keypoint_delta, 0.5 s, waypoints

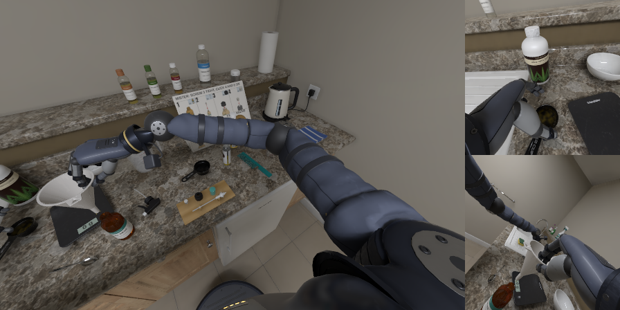R -344 314 220, -53 82 -21, -75 -57 -34, 0, tips 14 40 124, 22 53 125, 6 51 125, -11 43 56, -22 42 51. L -761 520 211, 30 87 40, 80 0 -60, 84, tips 15 3 124, 24 -96 125, 6 -96 125, -10 -40 66, -21 -39 59. Base. Head -21 45. Camera 1517, 0 71 71, 100 0 0

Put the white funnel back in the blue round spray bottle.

R563472538495500518493500523t501525489i498487495m499487492r500500500l500500500 L499501499498499502506499498t500500500i500500500m500500500r500500500l499499499 B500500499
